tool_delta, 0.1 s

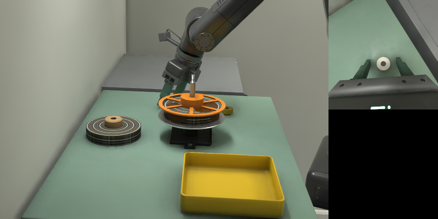R 23 426 1246, -32 93 19, 52 0 85, 69. Camera 441, 1 34 94, 100 -2 0

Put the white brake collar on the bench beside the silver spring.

R501500498500500500501
